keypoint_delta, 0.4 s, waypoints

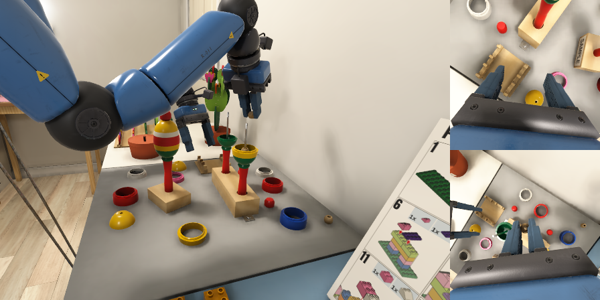R 71 117 612, 23 88 41, 88 -1 -47, 16. L -67 253 737, 33 88 -33, -70 0 -71, 75. Base. Camera 339, 1 34 94, 100 -4 0

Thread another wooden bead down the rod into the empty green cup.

R448478522507500496479501513 L500500500499500500499499500
